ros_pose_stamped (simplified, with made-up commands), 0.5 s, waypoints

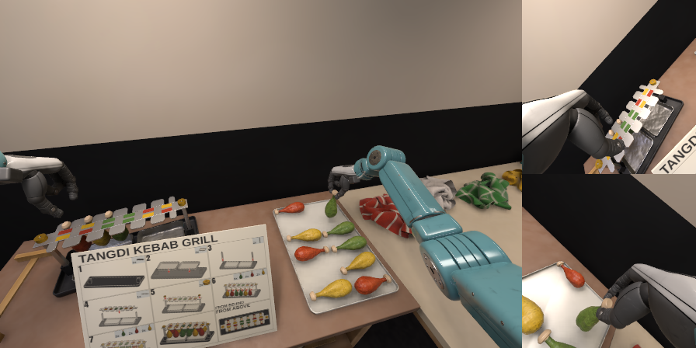R 651 -322 154, -3 10 -99, 97 26 0, 7, tips 16 31 124, 16 62 125, 6 44 66. L 488 371 333, 0 0 -100, -100 0 0, 20, tips 15 -22 124, 15 -71 126, 6 -43 74. Base. Head -6 36. Camera 129 -9 642, 80 -8 -59, -10 -99 0
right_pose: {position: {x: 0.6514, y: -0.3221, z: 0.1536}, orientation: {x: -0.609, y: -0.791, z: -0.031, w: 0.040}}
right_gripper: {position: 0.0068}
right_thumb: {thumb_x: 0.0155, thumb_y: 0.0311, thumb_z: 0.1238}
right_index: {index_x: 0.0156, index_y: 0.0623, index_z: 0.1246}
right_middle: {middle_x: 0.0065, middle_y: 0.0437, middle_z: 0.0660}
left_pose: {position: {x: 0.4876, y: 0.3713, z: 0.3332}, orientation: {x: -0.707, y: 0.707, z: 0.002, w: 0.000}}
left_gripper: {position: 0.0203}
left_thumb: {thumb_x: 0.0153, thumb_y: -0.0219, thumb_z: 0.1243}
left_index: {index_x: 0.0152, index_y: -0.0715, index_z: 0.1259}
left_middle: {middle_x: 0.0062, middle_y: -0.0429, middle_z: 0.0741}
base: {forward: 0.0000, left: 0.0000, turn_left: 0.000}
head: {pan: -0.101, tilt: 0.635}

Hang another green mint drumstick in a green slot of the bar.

right_pose: {position: {x: 0.5963, y: -0.3374, z: 0.1826}, orientation: {x: -0.608, y: -0.790, z: -0.050, w: 0.067}}
right_gripper: {position: 0.0000}
right_thumb: {thumb_x: 0.0162, thumb_y: 0.0378, thumb_z: 0.1222}
right_index: {index_x: 0.0164, index_y: 0.0567, index_z: 0.1229}
right_middle: {middle_x: 0.0065, middle_y: 0.0448, middle_z: 0.0627}
left_pose: {position: {x: 0.4874, y: 0.3712, z: 0.3334}, orientation: {x: -0.707, y: 0.707, z: 0.002, w: 0.000}}
left_thumb: {thumb_x: 0.0153, thumb_y: -0.0221, thumb_z: 0.1243}
left_index: {index_x: 0.0151, index_y: -0.0712, index_z: 0.1259}
left_middle: {middle_x: 0.0061, middle_y: -0.0431, middle_z: 0.0744}
